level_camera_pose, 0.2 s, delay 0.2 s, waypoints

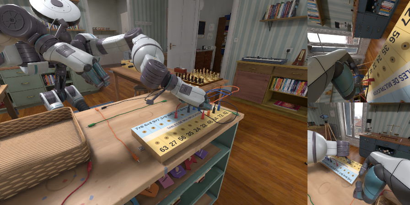R -191 144 471, 28 88 39, 81 0 -58, 11, tips 24 36 133, 26 81 135, 9 54 93. L 197 264 534, 56 64 53, -73 7 68, 0, tips 24 -43 133, 27 -68 136, 9 -56 78. Camera 372, -1 41 91, 100 2 0
R452536368528588539581500442011t500500500i500500500m500500500 L549566383556564553427507568000t500500500i500500500m500500500

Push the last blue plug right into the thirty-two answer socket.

R452536368527588539582500442012 L549575383556564553427507568000t501495498i501506497
